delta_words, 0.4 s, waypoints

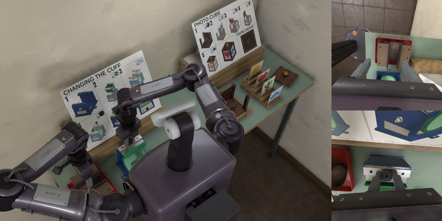R -134 1430 1005, 0 100 0, 67 0 75, 28. L -290 1311 752, 0 100 0, -63 0 78, 80. Base. Camera 1572, 2 77 64, 100 -2 0

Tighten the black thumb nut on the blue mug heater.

R left 1 cw 10 open 15 L right 0 tipaway 0 B500500500
